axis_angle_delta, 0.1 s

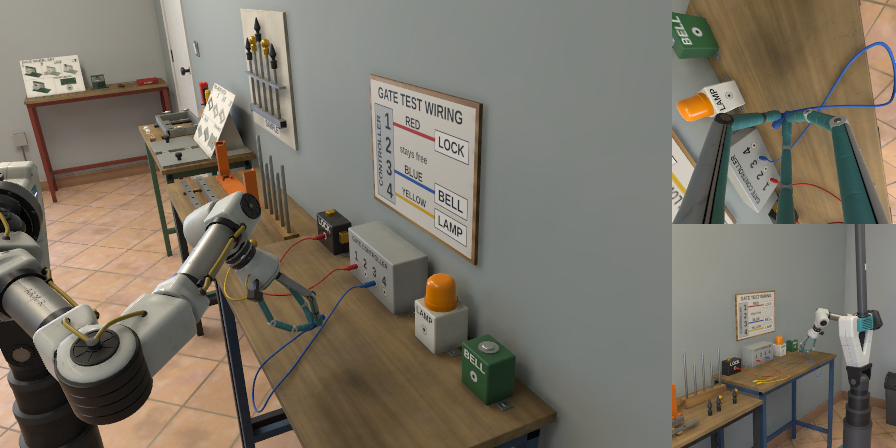R 576 -216 86, 57 -1 -82, -58 70 -42, 5, tips 0 -12 198, 6 6 197, -3 7 197. Base. Camera 389 -1188 720, 23 89 -39, 96 -27 -7

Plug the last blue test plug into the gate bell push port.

position: 3.4 -5.8 -0.1; rotation: -0.03 -0.57 -0.82 8.5; gripper: 2.4; thumb: 0.0 2.4 -0.9; index: -2.3 -1.6 -1.2; middle: 2.2 -1.9 -1.3
base: 0.0 0.0 0.0
